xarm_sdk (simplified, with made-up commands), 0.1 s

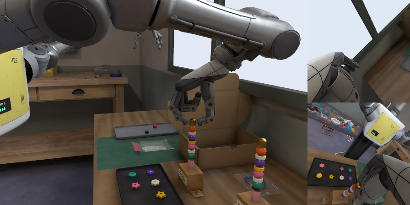R 658 -193 159, 0 1 -100, -96 28 0, 7, tips 17 34 122, 18 68 124, 7 46 76, -11 43 67. L 548 461 338, 0 0 -100, -100 0 0, 104, tips 9 10 133, 25 -112 135, 6 -113 135, -11 -113 131. Camera 559 -677 323, 2 97 -23, 100 -2 0
right.set_servo_cartesian([658.0, -192.9, 158.8, 180.0, 0.7, -106.1])
right.set_gripper_position(60)
right.move_thumb(16.9, 33.6, 122.3)
right.move_index(18.0, 68.2, 123.9)
right.move_middle(7.1, 46.1, 76.1)
right.move_ring(-10.9, 43.2, 67.5)
left.set_servo_cartesian([548.1, 460.8, 337.8, 179.8, -0.1, -90.0])
left.set_gripper_position(850)
left.move_thumb(8.8, 10.0, 133.1)
left.move_index(24.9, -112.4, 134.9)
left.move_middle(6.5, -112.6, 135.3)
left.move_ring(-11.3, -113.2, 131.3)

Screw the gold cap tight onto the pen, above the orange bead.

right.set_servo_cartesian([657.7, -192.1, 159.1, 180.0, -0.4, -76.6])
right.set_gripper_position(62)
right.move_thumb(17.2, 33.4, 122.3)
right.move_index(18.0, 68.0, 123.9)
right.move_middle(7.1, 46.1, 78.1)
right.move_ring(-10.9, 43.9, 70.2)
left.set_servo_cartesian([548.0, 460.5, 338.0, 179.8, -0.1, -90.0])
